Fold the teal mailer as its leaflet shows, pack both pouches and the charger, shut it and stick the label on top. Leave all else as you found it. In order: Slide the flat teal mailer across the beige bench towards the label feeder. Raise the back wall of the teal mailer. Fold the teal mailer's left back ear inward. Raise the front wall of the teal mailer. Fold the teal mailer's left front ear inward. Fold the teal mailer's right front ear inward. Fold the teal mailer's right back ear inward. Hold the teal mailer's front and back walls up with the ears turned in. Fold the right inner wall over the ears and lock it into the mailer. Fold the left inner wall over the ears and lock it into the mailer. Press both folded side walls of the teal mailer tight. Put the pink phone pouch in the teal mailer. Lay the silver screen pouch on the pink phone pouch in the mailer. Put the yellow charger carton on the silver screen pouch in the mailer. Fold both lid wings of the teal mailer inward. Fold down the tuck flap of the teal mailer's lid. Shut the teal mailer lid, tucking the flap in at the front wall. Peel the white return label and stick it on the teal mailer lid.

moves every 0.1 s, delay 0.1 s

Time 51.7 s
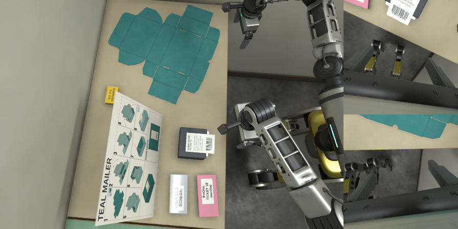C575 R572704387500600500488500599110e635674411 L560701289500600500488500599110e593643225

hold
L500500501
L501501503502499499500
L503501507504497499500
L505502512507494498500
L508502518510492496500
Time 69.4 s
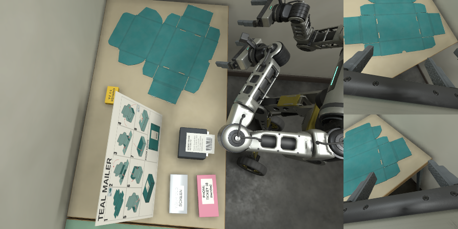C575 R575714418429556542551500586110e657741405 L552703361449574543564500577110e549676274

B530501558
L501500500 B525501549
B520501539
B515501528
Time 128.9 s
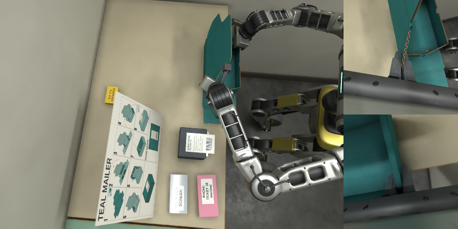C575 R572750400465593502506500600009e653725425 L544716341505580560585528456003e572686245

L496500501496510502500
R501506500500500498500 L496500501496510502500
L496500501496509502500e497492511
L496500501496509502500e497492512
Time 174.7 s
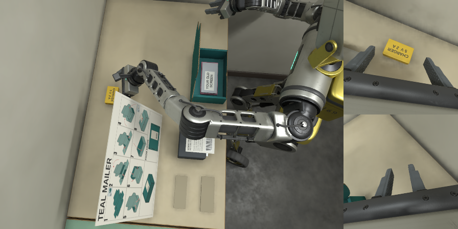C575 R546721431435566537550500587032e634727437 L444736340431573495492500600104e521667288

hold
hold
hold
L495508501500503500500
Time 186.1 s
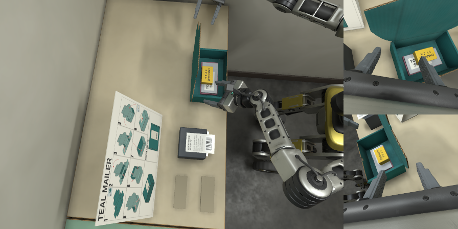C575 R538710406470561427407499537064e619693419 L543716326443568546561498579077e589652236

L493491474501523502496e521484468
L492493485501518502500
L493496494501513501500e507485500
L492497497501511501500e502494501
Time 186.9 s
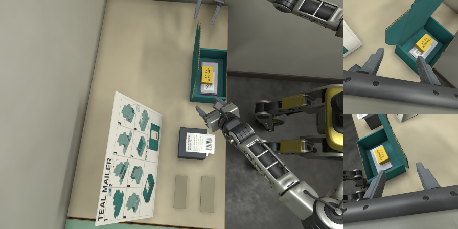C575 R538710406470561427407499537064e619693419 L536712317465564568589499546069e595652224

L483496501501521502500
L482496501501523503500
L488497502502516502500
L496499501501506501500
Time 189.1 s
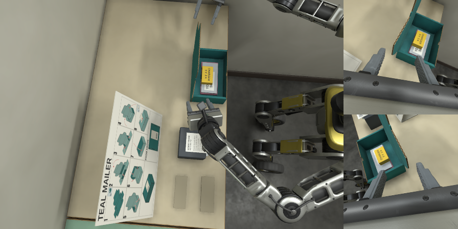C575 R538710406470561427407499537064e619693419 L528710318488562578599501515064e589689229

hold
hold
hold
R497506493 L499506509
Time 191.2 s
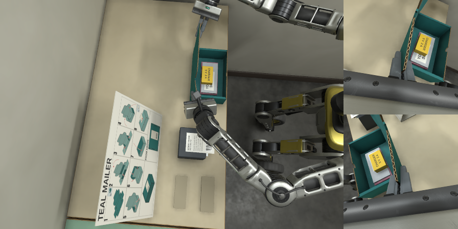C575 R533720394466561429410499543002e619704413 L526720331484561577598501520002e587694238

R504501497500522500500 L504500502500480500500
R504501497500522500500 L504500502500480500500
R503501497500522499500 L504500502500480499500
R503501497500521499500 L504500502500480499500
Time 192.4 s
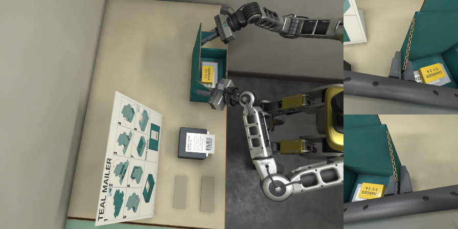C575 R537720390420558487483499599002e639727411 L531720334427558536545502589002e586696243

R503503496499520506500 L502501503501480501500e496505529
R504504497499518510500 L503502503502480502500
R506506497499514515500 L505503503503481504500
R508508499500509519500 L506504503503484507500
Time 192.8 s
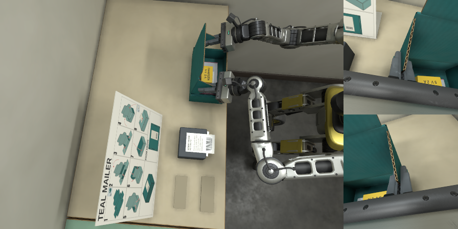C575 R538721388413549510512501599002e641734402 L532720336415551513516501599003e585700255

R508510500502503522500 L507505501503488510500e503508516
R508512500503499522500 L508507500503493513500e504509509
R508513501504497521500 L508508499502498515500e504510502
R508514501504497519500 L508508499500501516500e504510497
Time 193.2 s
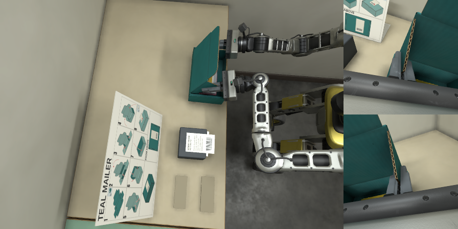C575 R542723387403518513514503599002e657742397 L536723336405530502501497600003e587704263

R505511501503499512500 L508509499500503517500e505510496
R501507501501500503500 L507509499500503516516e505509497
L504504500499502512500
hold
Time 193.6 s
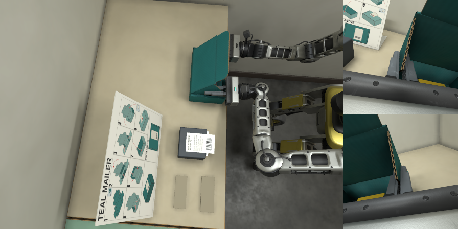C575 R544725387401501511511502599002e667746390 L539726335400506506506497600018e589709261

hold
L503500500
L518500499
L533499497
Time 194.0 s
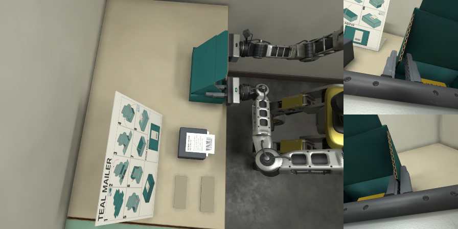C575 R544725387401502511511502599002e667746392 L540726335400504506506498600019e589709262

L538499494499501500500e503505497
L534498490497503500503e500500491
L519496479492508501500
L503493469487512500504
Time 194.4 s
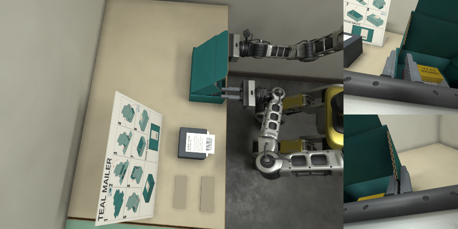C575 R544725387401502511511502599002e667746392 L556725332401504510510502599022e590711260

L492485471483512497500
L486477480479511494503e493456461
L483471489477509492500
L482469493476507491500
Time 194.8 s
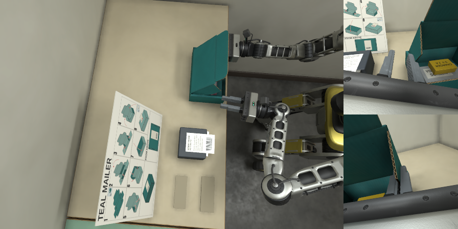C575 R544725387401502511511502599002e667746392 L552717321404515525528528592027e588698240

L482468494476506491500
L483468495476506491505e498454491
Re500500499 L487469500476507490500e498454499
L493470504477508490503e499457506
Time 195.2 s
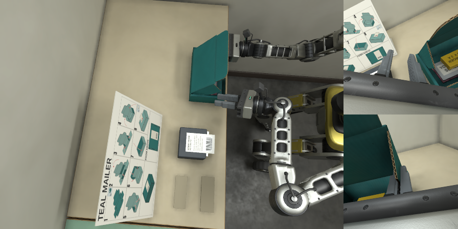C575 R544725387401502511511502599002e667745391 L544701319412540525544556570032e586673234

L499472510477509490500
L503472515477509489503
L506474518478510489500
L507475519478510489504
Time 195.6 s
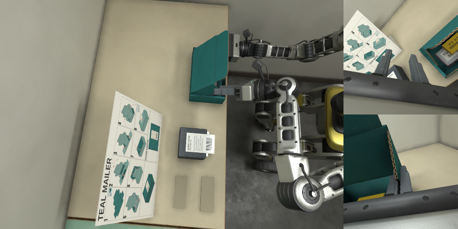C575 R544725387401502511511502599002e666746391 L544690323421558520560567544038e585660239

L506481525479511488500
L505488533480511488500
L502498539483510489500
L499506543487509490504
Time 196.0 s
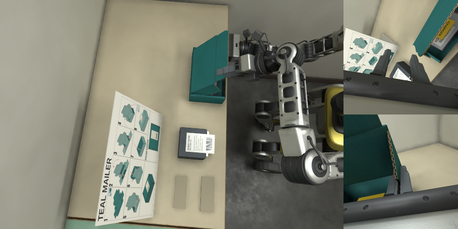C575 R544725387401502511511502599002e666746391 L547682336435575511576564512042e585649255

L497510544489508491500e504500553
L498510541490508492500e508501551
L499506525494505496500
L499502508
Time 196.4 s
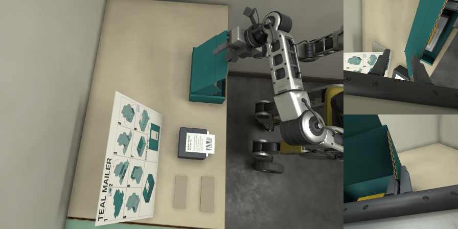C575 R544725387401502511511502599002e667746391 L547686354447585505584553493046e587648279

hold
hold
hold
hold
L498501500
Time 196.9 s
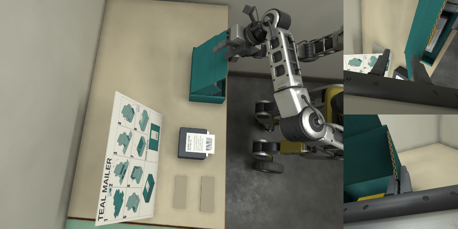C575 R544725387401502511511502599002e666746391 L546686355447585505584553492046e588649282

hold
hold
hold
L506512500500500497500
L512523500500500495503
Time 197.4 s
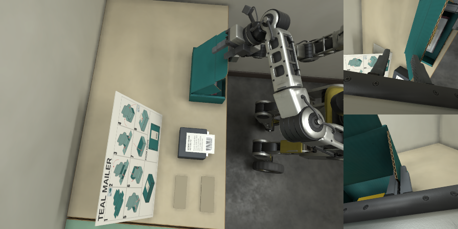C575 R544725387401502511511502599002e666746391 L546686355447584505584553492046e588649281

L514526499499500494500
L515527499499501494505
L510531499499501493500
L503532500499500490503
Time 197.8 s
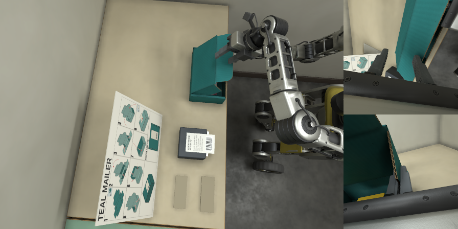C575 R544726387401501511511502599002e667746391 L552696354454588505588547492053e586654280

L495530500498500488500
L490528501498500487495
L488525501498500486500
L487521501499500485480
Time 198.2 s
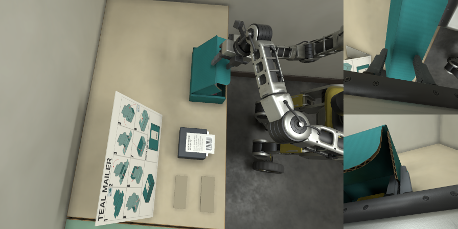C575 R544725387401501511511502599002e667746391 L551708354469595503595531491054e585661283

R500503501 L489516501500500493500
L493517501500500501500
L495514500500500503500
hold
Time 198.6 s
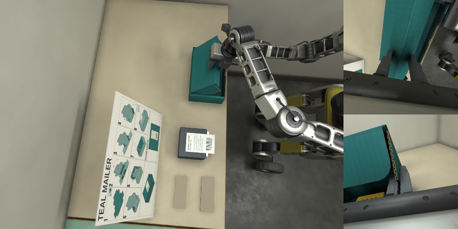C575 R544726387401501511511501599002e667746391 L547713355479598502597521491035e585665287

hold
hold
L499503500499500499490
R499501500499500498514 L499501500499500499490e502496501
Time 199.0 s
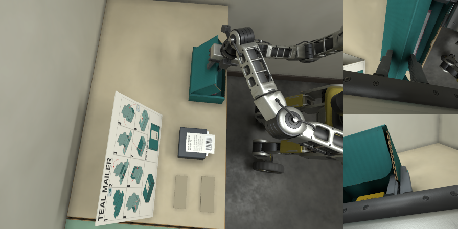C575 R544726387401502511511501599002e667746391 L546714355478597503597523491035e585666287

L499501499500500499490
hold
R500500500
hold
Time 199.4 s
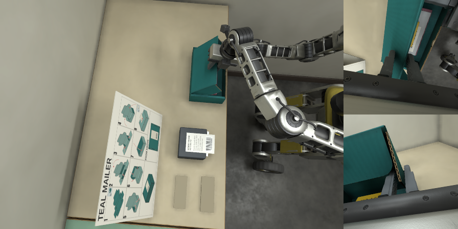C575 R544726387401503511511502599016e667746392 L546714355478598503597522491025e585665287

hold
L500500500500500500500
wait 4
R516499498
R533499497
R539499497
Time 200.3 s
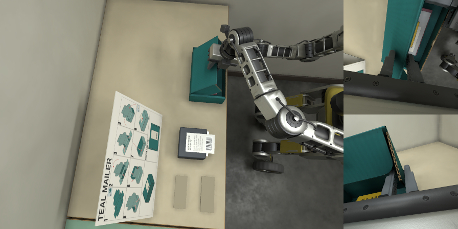C575 R549726387401504511511502599016e673746391 L546714355478598503597522491025e585665287

R535498500500498500504 L501501500500500501500
R522498515501493500500 L505507499501500508500
R509499530501488500505 L510513499501500516500
R502498537501486499500 L512517499501500519500
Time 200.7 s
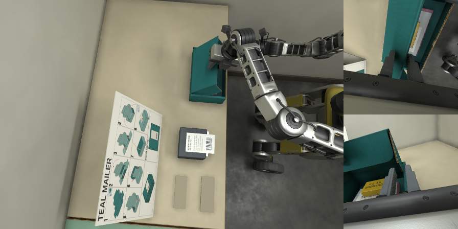C575 R561725391400504504504501600025e685739406 L547716355469595504595531491025e584664283

R500497536501486499500 L511518499502500520500
R499498523501491499500 L510519499502500519500
L508520499501500518500
R500500501 L506520499501500518500
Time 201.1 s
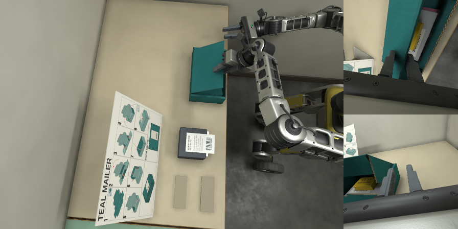C575 R562724403401505488488500599025e687725424 L552722354445583506583555492025e583665280

L505518499501500514509e502503509
L506513500500500501500e501501504
L507507500499500488512e499503498
L509505500498500482500
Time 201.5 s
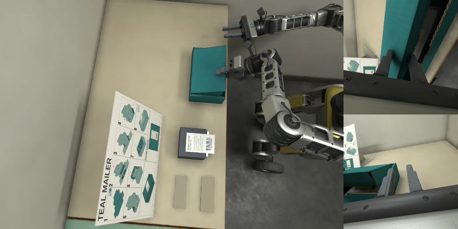C575 R562724403401505488488500599025e687725425 L554728354431573506572569493035e584666282

L509503500498500480512
L510503501498500479500
L510504500498500480509
L510508500499500482500
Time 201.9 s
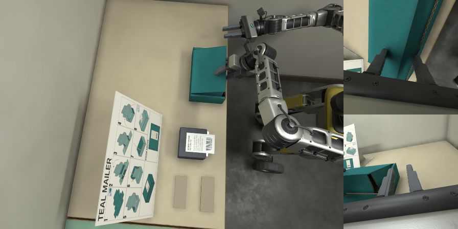C575 R562724403401505488488500599025e687725424 L558729354455589504589545492056e583668281

L509510499499500486500
L507513499499500491500
L504515500499500496500
L502515500500500498500
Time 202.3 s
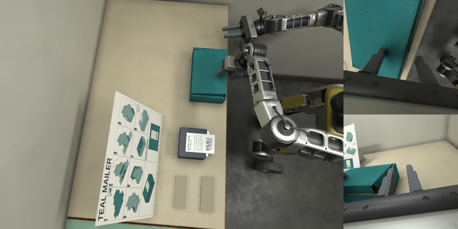C575 R562724403401505488488500599025e687725424 L562734354475597502596525492065e583673281

L501512500
L500507500
hold
hold
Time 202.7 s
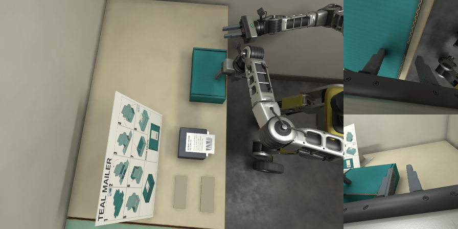C575 R562724403401505488488500599025e687725424 L562738354476597502597524492065e583675281

L503487499
R496500499500501499500 L505474497500500501497e499483496
R478495494500505492500 L502473485502502507500e496480479
R460491489500509483500e441509498 L499482472504504513495e494483463
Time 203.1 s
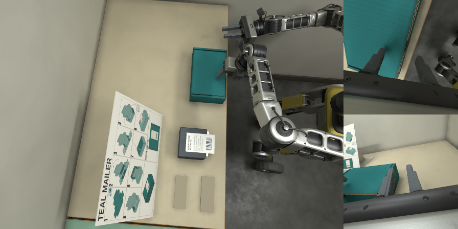C575 R561724403401506488488500599025e686725424 L563732353475597502596525491062e583672280

R455489486501510477500e427508493 L494494459506505518500
R461490486501508475503 L492502452507506522495
R474492493501506474500 L493506448507507524500
R488495500501503473500 L494507448507507524494
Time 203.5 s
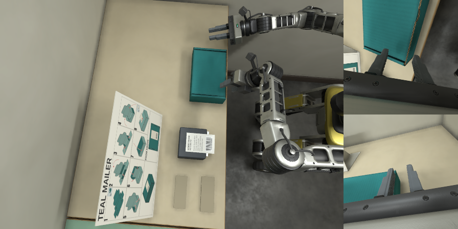C575 R543720397407536502502501600028e657726422 L561728337451586513585550488052e581667259

R499497505501499472500 L494507449507507524500
R506499507500497472500 L494506449508508525495
R511499509500497474500 L494504450508507524500e528520438
R514499509500497475503 L495503453507507523495e536522442
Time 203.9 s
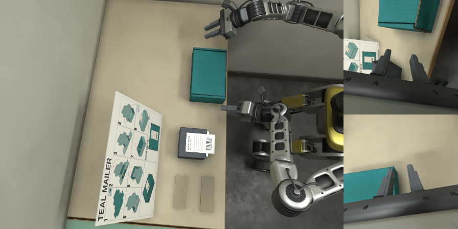C575 R541719399429571502502499600028e638715423 L558732313426560529560579487041e587673231

R514500510500496476500 L495502455507507523500e547529442
R514499509500496476500 L496502455507506522500e554529448
R512499507500497480500e484479498 L496503455506505522494e553521458
R507499504500499489500e492487500 L496502455506505522500e544511471
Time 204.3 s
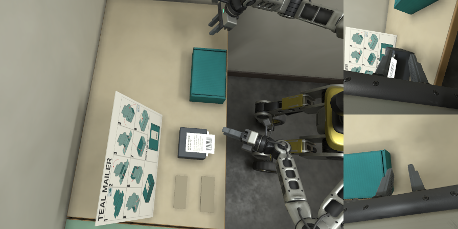C575 R548718403463593498495500600031e627703422 L556733290413525543525597494030e612686202

R502500502 L498502457506506521500
L500501473503505514500
L500500491501503506500
hold
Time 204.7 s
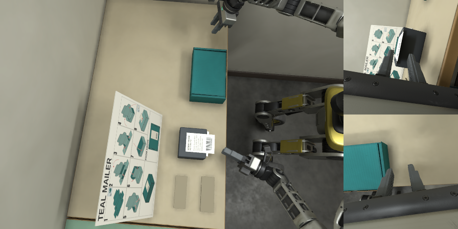C575 R549718403469595498495500600031e626702422 L556735275413502549502600499030e621687196

L500499501
hold
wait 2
L501499500
hold
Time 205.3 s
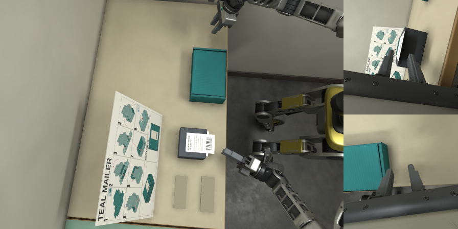C575 R549718403469595498495500600031e626702422 L556734275414500550500600500030e621687196

hold
hold
L489500507
L477500514
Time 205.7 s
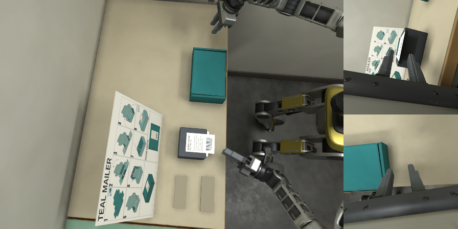C575 R549718403469595498495500600031e626702422 L555734276413500550500600500030e621687196

L472500516
L475500514
L485500509
hold
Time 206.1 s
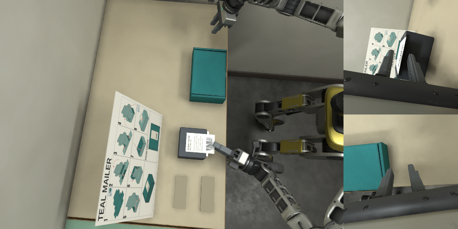C575 R549718404469595498495500600031e626702422 L544734282414500550500600500030e613689202

hold
L501500499500499500470
hold
hold
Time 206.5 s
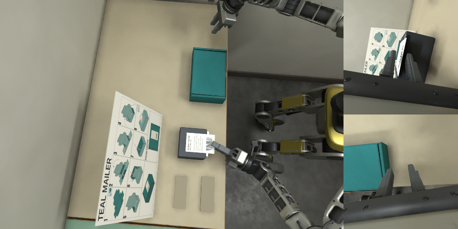C575 R549718404469595498495500600031e626702422 L544734282413500550500600500006e612690202

hold
hold
hold
L500498500
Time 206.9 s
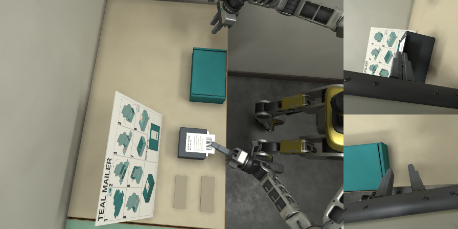C575 R549718403469595498495500600031e626702422 L544734282413500549500600500000e612690202

L501492500
L502485499e504491495
L504481498e507489493
L504478498e510490492
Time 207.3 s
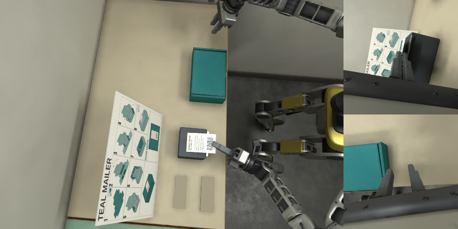C575 R549718404469595498495500600031e626702422 L545729282413500550500600500000e614686200

L504476498e512490491
L503475498e513490490
L502484499500501500500e508494495
hold
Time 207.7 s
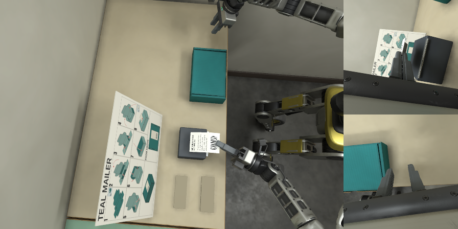C575 R549718404469595498495500600031e626702422 L546719281413500550500600500000e619683197

hold
hold
hold
hold
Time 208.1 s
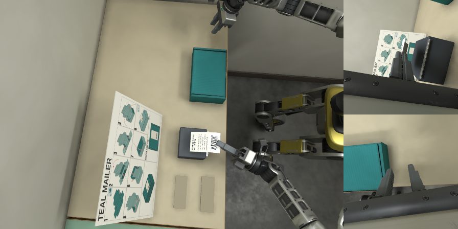C575 R549718404469595498495500600031e626702422 L546719281414500550500600500000e619683197

L500501499
hold
hold
L499500500
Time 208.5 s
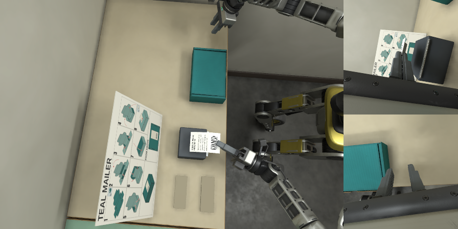C575 R549718403469595498495500600031e626702422 L546719281414500550500600500000e619683197

hold
L500500504
L503499521
L505499539500500499500
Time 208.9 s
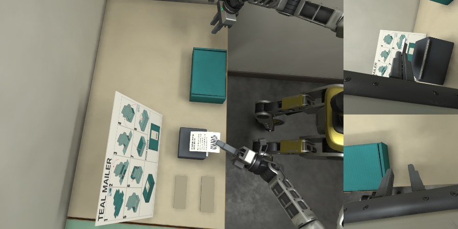C575 R549718403469595498495500600031e626702422 L546719283413500550500600500000e619683197

L506499547500499498500e463510528
L507499547e462509533
L506500547500500499500e465510535
L506500547500500498500e468511539
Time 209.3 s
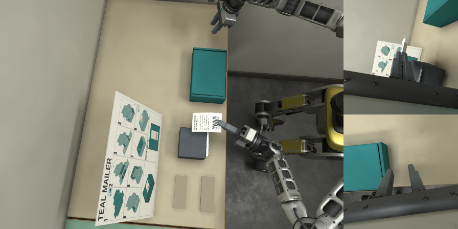C575 R549718404469595498495500600031e626702422 L549719303413502550502600500000e604687209

L506500547e471511541
L506499548499500499500e474510543
L506499548499500498500e478510545
L507499547e482509545
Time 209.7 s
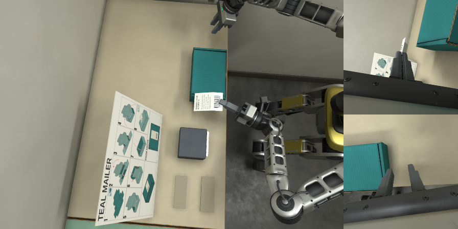C575 R549718403469595498495500600031e626702422 L552719324413504549504600499000e591692227

L507499547500500499500e486509546
L506499547500500498500e490509546
L506499547e493508546
R499501497 L506500546500501499500e497507546
